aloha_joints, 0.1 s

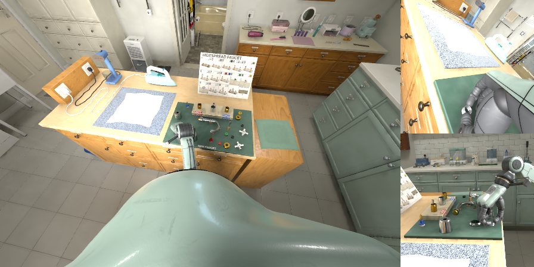R joints 1 5 115 10 -85 -15, 580 44 18, 0 0 -100, 96 28 0, 6, tips 22 37 128, 24 72 130, 8 52 85, -14 48 76. Torso joints 654. Camera 99 -13 762, 55 -10 -83, -18 -98 0
[0.023, 0.088, 2.015, 0.182, -1.479, -0.265, 0.05, 0.022, 0.037, 0.128, 0.024, 0.072, 0.130, 0.008, 0.052, 0.085, -0.014, 0.048, 0.076, 0.654]

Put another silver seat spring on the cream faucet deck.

[0.064, 0.157, 1.983, 0.205, -1.523, -0.292, 0.00, 0.022, 0.040, 0.128, 0.025, 0.068, 0.129, 0.008, 0.052, 0.082, -0.014, 0.048, 0.074, 0.654]
